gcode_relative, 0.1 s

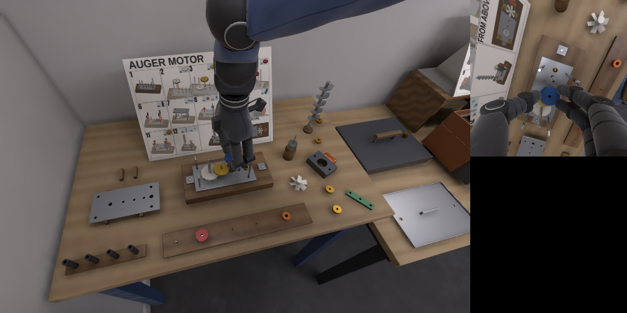R 852 -125 117, 1 0 -100, -100 -8 -1, 26, tips 0 -25 176, 15 24 177, -15 23 178. Base. Camera 530 34 588, 53 -28 -80, -42 -91 4

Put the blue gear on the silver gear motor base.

G91 G1 X-0.3 Y0.0 Z-1.8 A0.0 B0.0 C0.0 S11.2
